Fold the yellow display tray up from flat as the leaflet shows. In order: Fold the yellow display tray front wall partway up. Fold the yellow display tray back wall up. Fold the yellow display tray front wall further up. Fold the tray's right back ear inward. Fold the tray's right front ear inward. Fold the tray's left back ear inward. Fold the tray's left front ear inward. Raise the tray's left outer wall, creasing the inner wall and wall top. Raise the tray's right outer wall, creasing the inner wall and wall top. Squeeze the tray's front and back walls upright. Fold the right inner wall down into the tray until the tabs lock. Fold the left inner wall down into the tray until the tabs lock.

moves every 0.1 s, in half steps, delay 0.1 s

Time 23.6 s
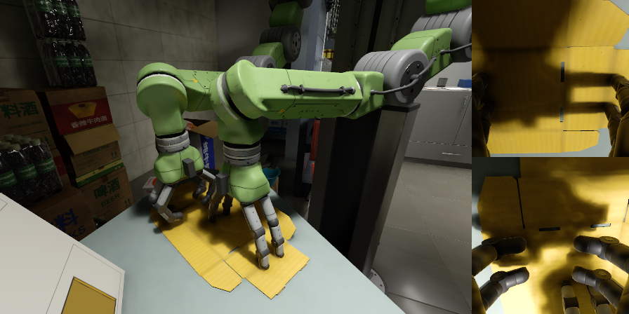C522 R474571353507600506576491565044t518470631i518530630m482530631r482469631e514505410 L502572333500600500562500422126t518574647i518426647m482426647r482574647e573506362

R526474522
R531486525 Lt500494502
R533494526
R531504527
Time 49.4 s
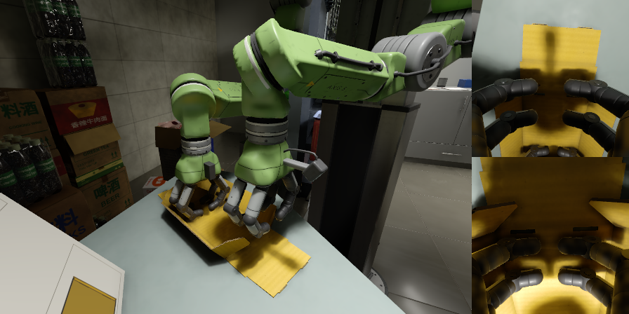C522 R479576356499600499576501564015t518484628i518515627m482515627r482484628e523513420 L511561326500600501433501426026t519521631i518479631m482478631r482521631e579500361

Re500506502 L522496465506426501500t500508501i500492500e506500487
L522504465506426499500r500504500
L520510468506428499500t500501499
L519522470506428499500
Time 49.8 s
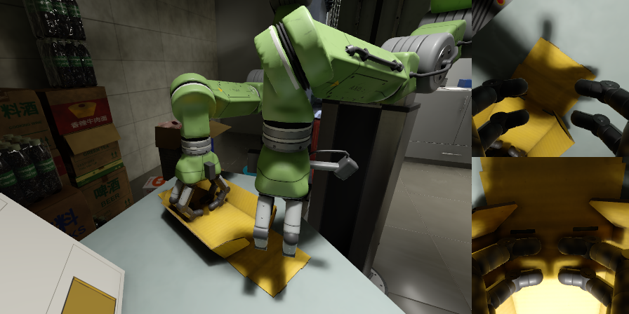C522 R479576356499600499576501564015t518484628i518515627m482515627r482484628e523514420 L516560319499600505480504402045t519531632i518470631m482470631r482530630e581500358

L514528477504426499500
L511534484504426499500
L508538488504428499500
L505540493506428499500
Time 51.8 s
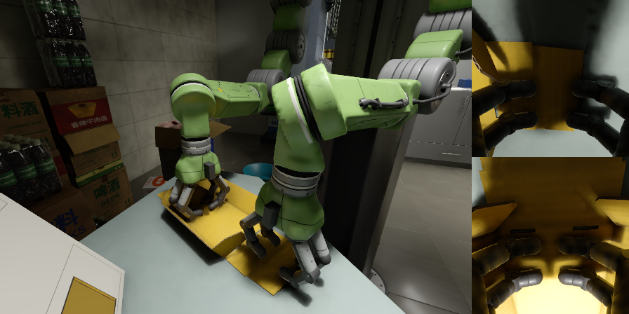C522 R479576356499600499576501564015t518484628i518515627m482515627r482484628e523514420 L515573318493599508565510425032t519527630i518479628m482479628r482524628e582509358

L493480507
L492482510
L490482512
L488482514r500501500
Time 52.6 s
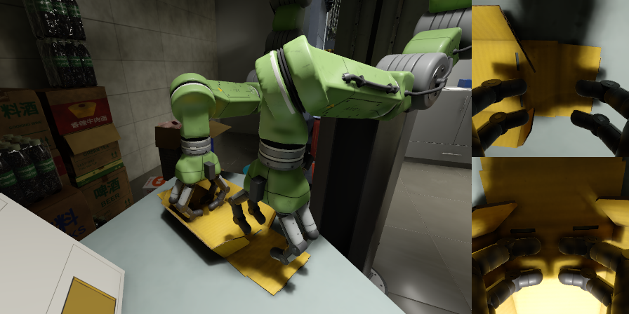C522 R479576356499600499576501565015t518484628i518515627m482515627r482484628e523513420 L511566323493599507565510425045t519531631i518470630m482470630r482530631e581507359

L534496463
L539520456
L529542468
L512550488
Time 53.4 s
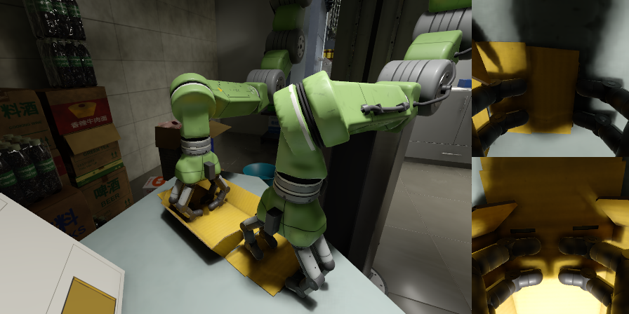C522 R479576356499600499576502565016t518484628i518515627m482515627r482484628e523514420 L516575317493600507566510425049t519535631i518470630m482470630r482534631e582510357

L462502546t500493499
L468492538t500490498r500490498
L477478529t500488497r500488497
L480466522t500486496r500486496
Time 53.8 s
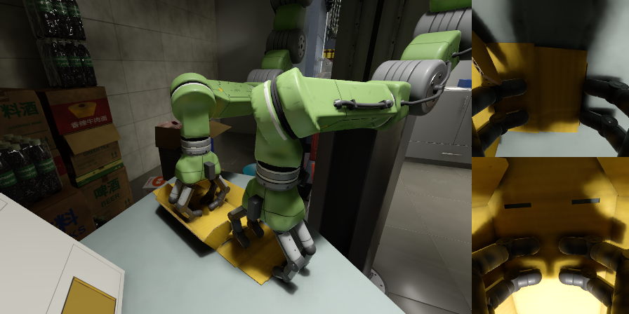C522 R479576356499600499576502564017t518483628i518516628m482516628r482483628e523514420 L511574323494600507566509425053t519539633i518470630m482470630r482539632e580510359

L478464526t500485496r500485496
L476468527t500493498r500492498
L477470527t500503501r500502501
L475474529t500505502r500505502
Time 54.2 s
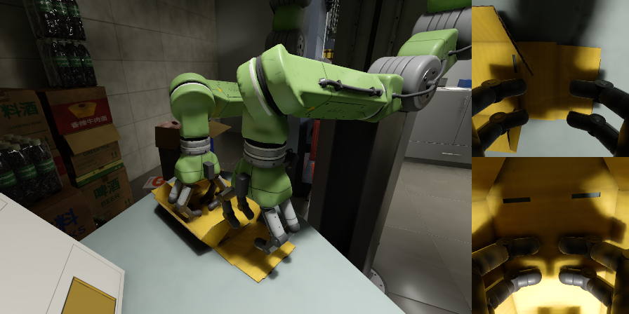C522 R479576356499600499576502564017t518483628i518516628m482516628r482483628e523513420 L506567328493600507565510425040t519525629i518470630m482470630r482526629e579508360

L475480529502500502500t500504501
L473488531507500505500
L473492529512500510500t500501500
L476494525517500515500
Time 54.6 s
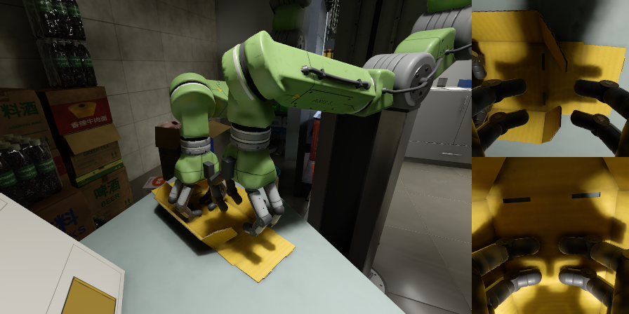C522 R479576356499600499576502564017t518483628i518516628m482516628r482483628e523513420 L501563335491599510565514425044t519530630i518470630m482470630r482530631e576507361

L481496520520500519500
L489502516519500517500
L490502512517500515500
L493502507
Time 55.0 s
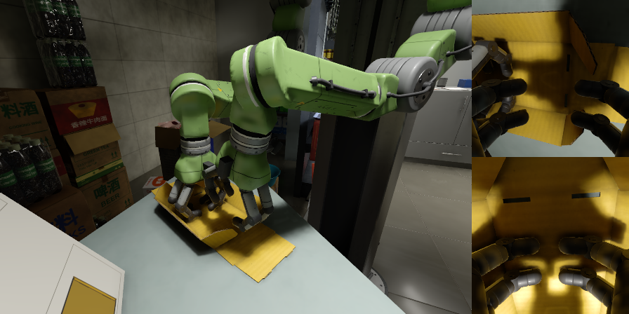C522 R479576356499600499576502564017t518483628i518516628m482516628r482483628e523514420 L497563339480595523563530428045t519530630i518470630m482470630r482530631e577509360

L498500502502500502500
L508494490488500490500
L517484481478500482500
L520472478476500478500
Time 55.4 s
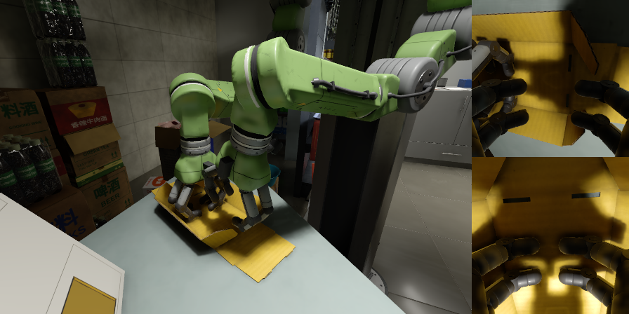C522 R479576356499600499576502564017t518483628i518516628m482516628r482483628e523513420 L497562338482596520563527427045t519530630i518470630m482470630r482530631e578509360

L519462480478500480500
L510450490485500486500
L500446500
L498464502
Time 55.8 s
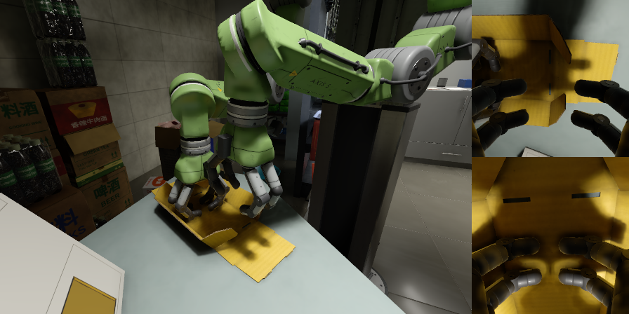C522 R479576356499600499576502564017t518483628i518516628m482516628r482483628e523513420 L501554335492599508565511425045t519530630i518470630m482470630r482530631e575505361

L498486502
hold
L500500500
R507518507i500504503m500504503r500498502 L502500498
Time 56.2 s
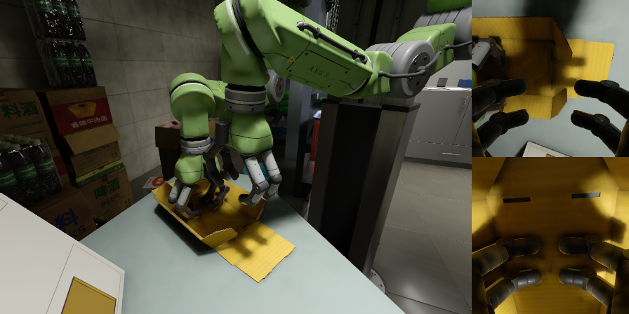C522 R479576356499600499576502564017t518483628i518516628m482516628r482483628e523513420 L500550335493599508565511425045t519530630i518470630m482470630r482530631e574503361

R507506507t500494507i500509508m500509508r500493507 L510502490
R507488507t500482515i500520515m500520515r500482514 L519502480
R504474509t500475517i500523516m500523516r500474517 L524504475
R500470510t500477512i500521511m500521511r500477512 L524504475500502500500
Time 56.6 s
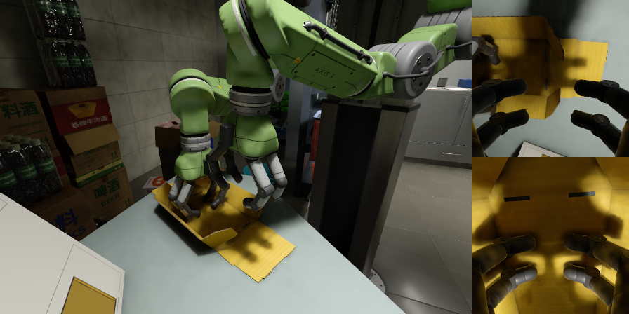C522 R479573356500600499576501564036t519474638i518526638m482526638r482473638e524513420 L503551332493599508565511425045t519530630i518470630m482470630r482530631e575503360

R492478514502498500500t500482505i500521507m500521507r500481506 L522504478
R486486515t500493501i500510503m500510503r500492502 L522504478
R485492519500496500500t500500499i500503501m500503501r500499500 L522506478
R487496519t500501500r500503500 L522508478
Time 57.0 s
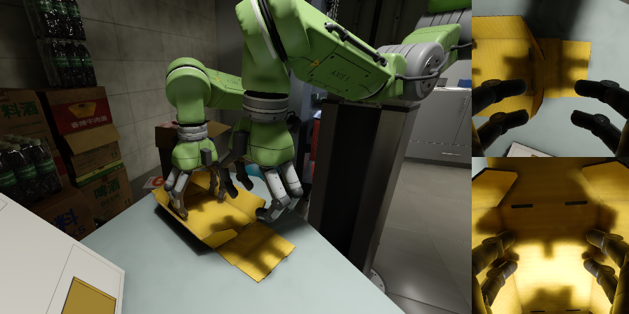C522 R478569359500600500576500565078t519453647i518548647m482548647r482452647e523512421 L507552327493599508565511424045t519530630i518470630m482470630r482530631e578503359

R489500516500498500500t500501500 L523510480
R490506512500498500500r500502500 L525512479
R495512507i500499500m500499500 L522514478
R498512502 L520514478500502500500
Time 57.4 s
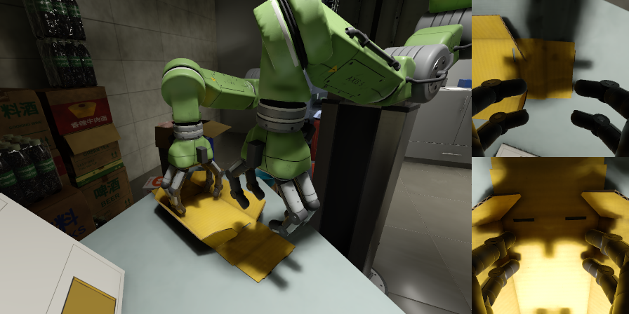C522 R475570362500600499574500567075t519455647i518546647m482546647r482455647e523513423 L511554322493599508565511424045t519530630i518470630m482470630r482530631e580504358

R500512502 L521516480
R500514502 L521518480
R503516504 L519520482
R504516501i500498500m500498500r500499500 L515522483
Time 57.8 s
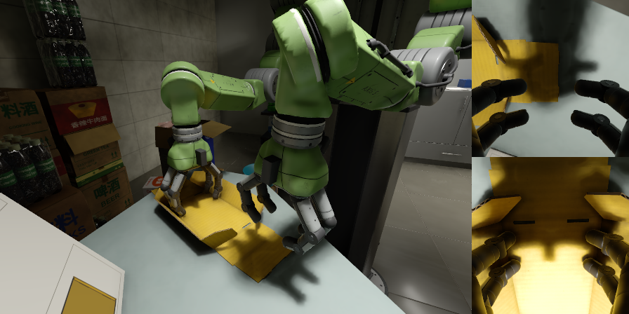C522 R475571361500600499574500567076t519455646i518547646m482547646r482456647e522513423 L516558318493599509564511424045t519530630i518470630m482470630r482530631e582505357

R517516495500502500500 L513526483
R534516486500506500500i500497500m500497500 L512526486
R545516479500508500500i500497501 L510528488498502500500
R547516479500508500500m500498501 L510530490
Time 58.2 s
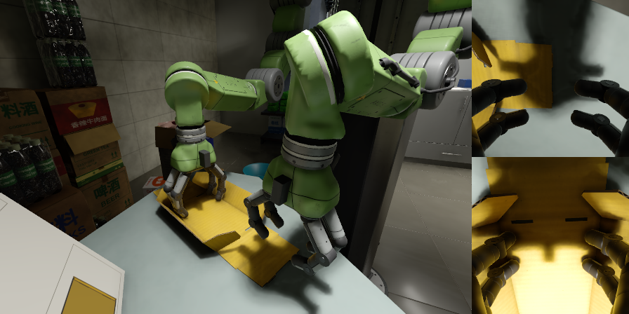C522 R478571359500600499576500565074t519455646i518545646m482545646r482454646e523513422 L518563315493599508564511424045t519530630i518470630m482470630r482530631e583507356

R535522489 L510530490
R520528498 L507530495500500500500
R509534504i500501502r500503501 L504532497
R507540505m500501502r500503501 L502532498
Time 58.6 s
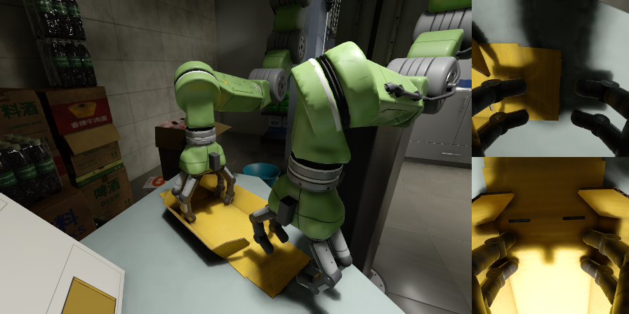C522 R482571356500600500577500563072t519455646i518543646m482544646r482453646e525513421 L520569313493599508563511423045t519530630i518470630m482470630r482530631e584509356

Ri500502502r500503501 L499522496
Rr500503501
Ri500501502m500500502
Rm500500502
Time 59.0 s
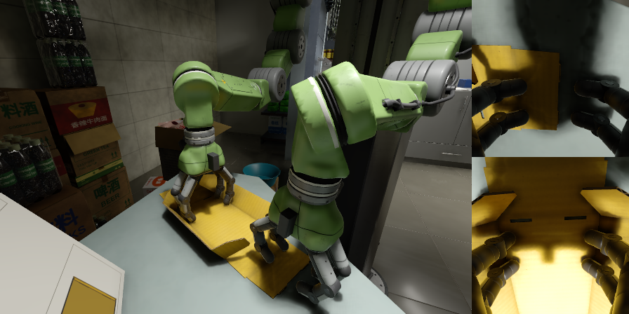C522 R482571356500600499577500563074t519455646i518545646m482545646r482454646e524513420 L520573313493599508563510423045t519530630i518470630m482470630r482530631e583510356

hold
Ri500501502
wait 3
Ri500501502 L494508499500498500500
L490514502500496500500
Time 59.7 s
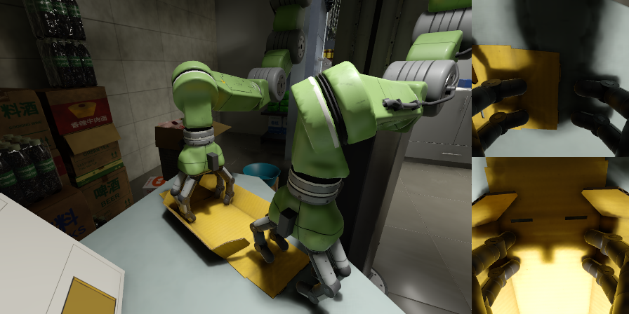C522 R482571356501600500577500563074t519455646i518545646m482545646r482455646e524512420 L520573313493599508563510423045t519530630i518470630m482470630r482530631e584510356

L489518504
L491516506
L489512508
R512542508 L488510512
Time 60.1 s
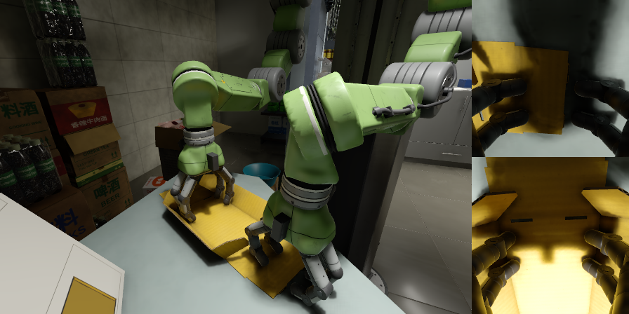C522 R482571356501600500577500563074t519455646i518545646m482545647r482455646e524512420 L518575314493599507565510424045t519530630i518470630m482470630r482530630e583511356

Ri500501502 L486510515
Rr500503501 L488510514
L490510510t500499501
L493510507
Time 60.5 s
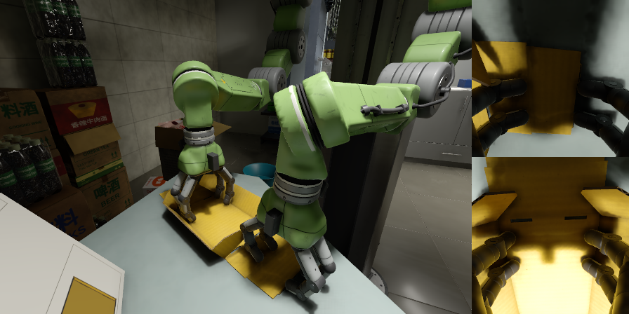C522 R482571356500600500577500563074t519455646i518545646m482545647r482455646e524512420 L516575316493600506565509424048t519534630i518470630m482470630r482533630e582511357

Rr500503501 Lt499496501r500497501
Rr500503501 Lt499495501r500496501
Ri500502502r500503502 Lt500494500
Lt500493500r500495500
Lt500492500r500494500
L495506507
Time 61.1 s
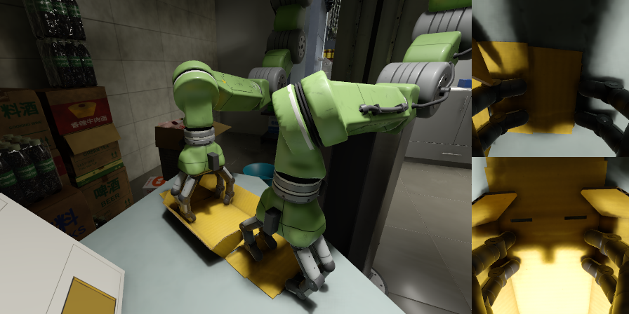C522 R482571356500600500577500563074t519455646i518545647m482545647r482455647e524512420 L516575316493600506565509424049t518534631i518470630m482470630r482533631e582511357

Rr500503501 L493498507t500492500r500494500
L493496507t500491499
Ri500502502 L493494507r500493498
Rm500499501 L493490507t500490497r500492497
